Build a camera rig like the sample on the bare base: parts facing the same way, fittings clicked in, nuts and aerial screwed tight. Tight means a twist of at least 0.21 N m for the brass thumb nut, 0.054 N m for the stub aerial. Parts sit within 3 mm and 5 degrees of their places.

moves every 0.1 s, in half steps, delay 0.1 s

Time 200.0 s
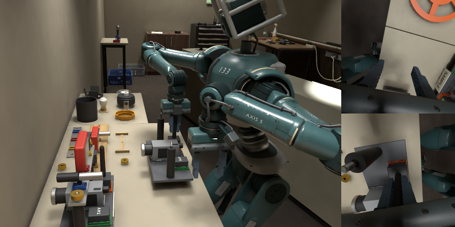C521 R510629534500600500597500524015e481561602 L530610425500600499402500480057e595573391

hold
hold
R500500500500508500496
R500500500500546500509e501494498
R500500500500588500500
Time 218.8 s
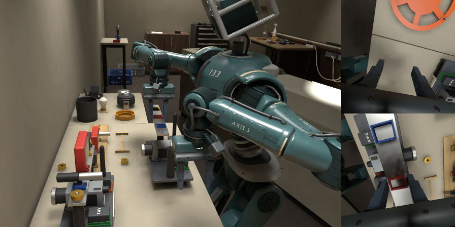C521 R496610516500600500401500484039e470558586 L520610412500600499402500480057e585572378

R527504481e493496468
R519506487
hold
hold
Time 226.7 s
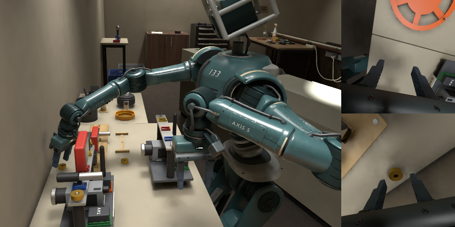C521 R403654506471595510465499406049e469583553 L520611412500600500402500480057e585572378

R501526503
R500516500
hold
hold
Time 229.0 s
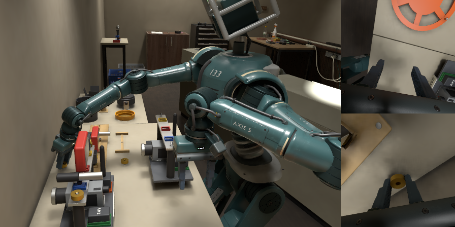C521 R405656507471595510465500406029e470583554 L522611412500600500402500480057e586572378

hold
hold
hold
hold
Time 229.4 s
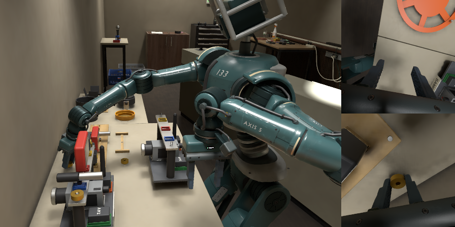C521 R409656507471595510465499406029e475583554 L526611413500600499402500480057e591573379

hold
hold
hold
R503478497500492500500
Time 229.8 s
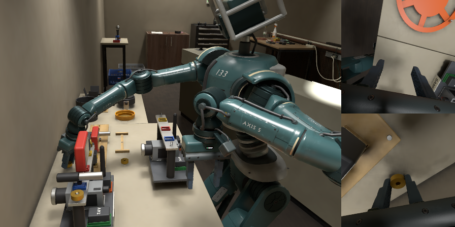C521 R409655507471595510465499406029e475583554 L526611413500600499402500480057e590572379

R509450490500482500500
R530418480500466500500
R553402467500456500500
R577396458500450500500
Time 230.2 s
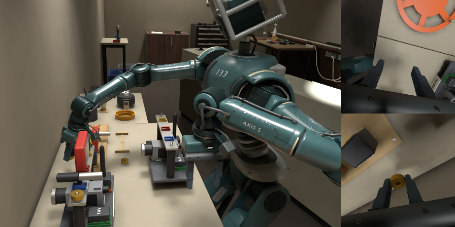C521 R415641503469595504486499401029e473574563 L526611413500600500402500480057e590572379

R593404455500448500500
R607416455501446498500
R615426458501446498500
R621436459502446501500
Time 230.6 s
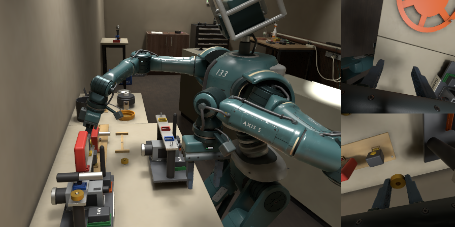C521 R433624495470595493519499402029e473566569 L526611413500600500402500480057e590572379

R624440461500448500500
R628446464501448498500
R631452465501446498500
R635460468500446500500
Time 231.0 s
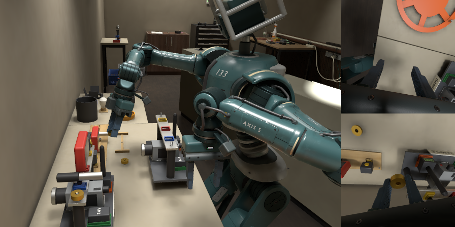C521 R459612487474595483554500416029e473559572 L526611413500600500402500480057e590572379

R638464469500448500500
R640470472501448498500
R639476474501446498500
R629492479500450500500
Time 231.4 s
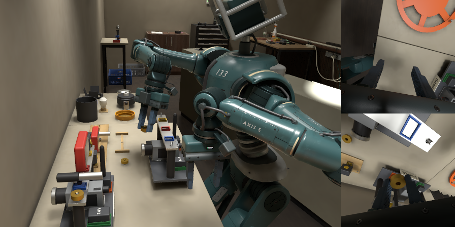C521 R487605481482595475582500442029e474554568 L526611413500600500402500480057e590572379

R609506483500458500500
R566520490501474498500
R527526496
R504520499500498500500
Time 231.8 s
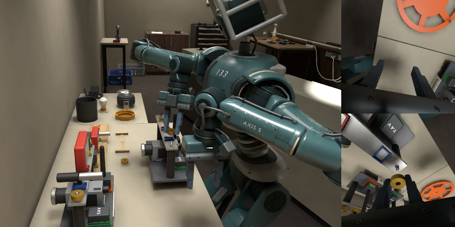C521 R506608478489595471594500465029e474555559 L526611413500600500402500480057e590572379

hold
R500500500500500500500
hold
R498500499
R498506499
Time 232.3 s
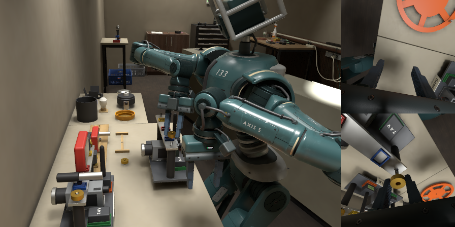C521 R506609478489595471594500465029e474555559 L526611413500600499402500480057e590572379

R498514499
R498518499
R498518499
R500518500
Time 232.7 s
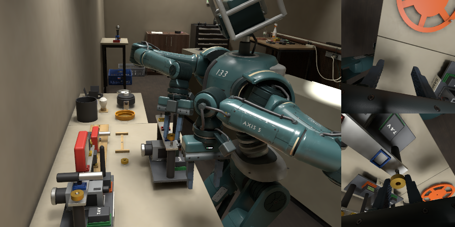C521 R506611478489595471594500465029e474557559 L526611413500600500402500480057e590572379

R500516500
R500516500
R498510499
hold
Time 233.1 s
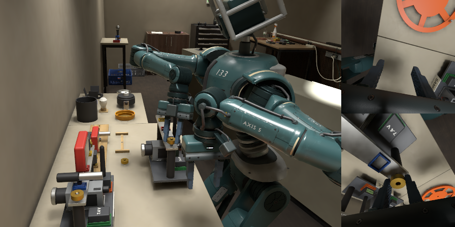C521 R506614478489595471594500465029e474558559 L526611413500600500402500480057e590572379

R498502499
hold
hold
R500500500500500500500
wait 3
R500500500500500500513
hold
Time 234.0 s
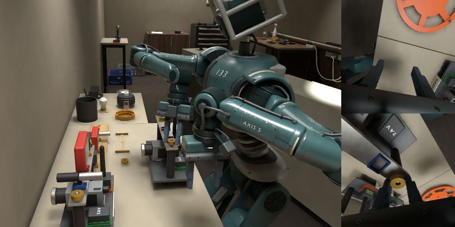C521 R506615478490595471594500465029e474559559 L526611413500600500402500480057e590573379

hold
hold
R500494500
R498478499
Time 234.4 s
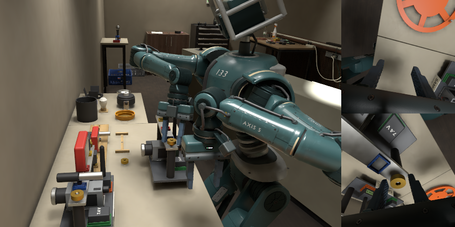C521 R506615478490595471594500465042e474559559 L526611413500600499402500480057e590572379

R486466504502508501508
R459462516504532499500
R427470531508558496500
R396496548509582490500
